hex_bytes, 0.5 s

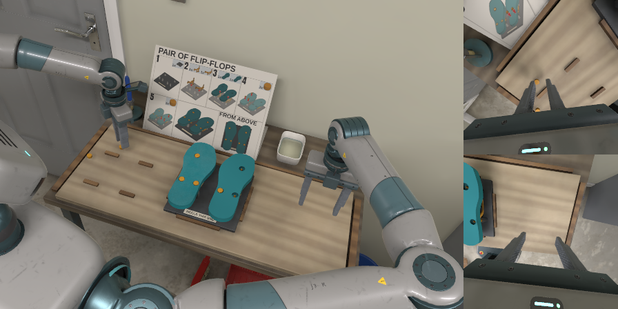R 299 811 596, 0 100 0, 95 0 -31, 80. L -278 915 887, 0 100 -1, 57 0 -82, 29. Base. Camera 978, 6 73 68, 100 -9 0

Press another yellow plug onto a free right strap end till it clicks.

80080480280080080060F7F87E28177FD7FB7F1C68800800800
